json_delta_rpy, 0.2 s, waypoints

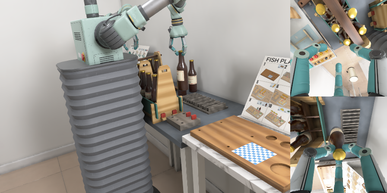R 444 -116 330, 8 3 -100, 83 -55 5, 21, tips 0 -18 145, 16 9 146, -16 11 146. L 347 319 348, 0 -3 -100, 0 -100 3, 63, tips 0 39 147, 34 -20 147, -34 -20 147. Base. Camera -294 -1220 538, 39 87 -31, 89 -44 -11

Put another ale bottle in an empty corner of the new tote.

{"right": {"position": {"x": -42.2, "y": 46.0, "z": 16.9}, "rotation": {"roll": 0.0, "pitch": 0.1, "yaw": 4.5}, "grip": 0.12, "thumb": {"thumb_x": 0.0, "thumb_y": 26.2, "thumb_z": -16.4}, "index": {"index_x": -34.1, "index_y": -18.9, "index_z": -27.9}, "middle": {"middle_x": 35.5, "middle_y": -20.8, "middle_z": -28.9}}, "left": {"position": {"x": -0.3, "y": 0.0, "z": 0.0}, "rotation": {"roll": -0.1, "pitch": 0.0, "yaw": 0.0}, "thumb": {"thumb_x": 0.0, "thumb_y": 0.8, "thumb_z": -0.3}, "index": {"index_x": 0.4, "index_y": -0.6, "index_z": 0.0}, "middle": {"middle_x": -0.5, "middle_y": -0.1, "middle_z": 0.0}}, "base": {"forward": 0.0, "left": -0.2, "turn_left": 0.0}}
